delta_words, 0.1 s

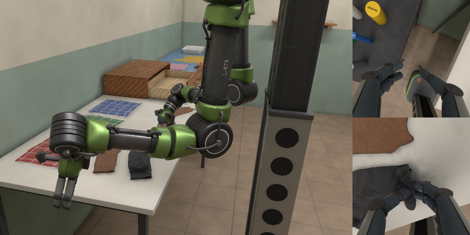R -45 618 1261, -12 98 -13, 71 18 68, 0, tips 0 -7 141, 12 9 144, -12 10 144. L -271 492 645, -21 98 -1, -3 0 100, 34, tips 0 26 145, 12 -25 147, -12 -25 147. Base. Camera 642, 1 37 93, 100 -3 0

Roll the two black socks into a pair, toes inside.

R left 2 up 2 near 2 tipaway 7 tipright 7 open 1t500520489i500482491m500481491 L right 0 open 1t500500500i500500500m500500500 B500500500
